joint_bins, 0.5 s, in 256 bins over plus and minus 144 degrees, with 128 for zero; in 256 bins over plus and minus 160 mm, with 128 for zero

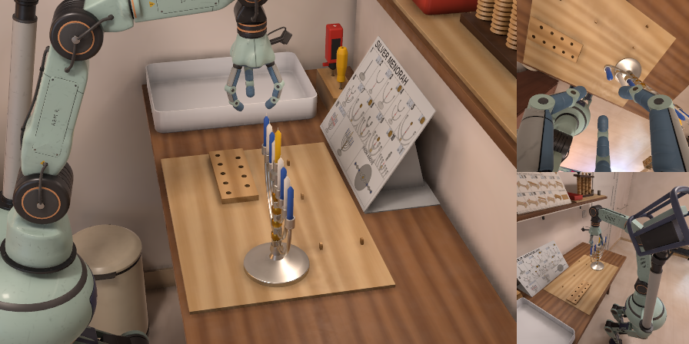R joints 8 0 72 1 96 87, 414 -54 351, 1 -1 -100, -9 -100 1, 55, tips 0 -36 147, 30 18 147, -30 18 147. Torso joints 143. Base. Camera 27 -1601 1201, 21 81 -54, 97 -25 0

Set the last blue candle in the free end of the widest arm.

129 122 132 128 130 128 105 128 128 128 128 128 128 128 128 128 128 128 128 128
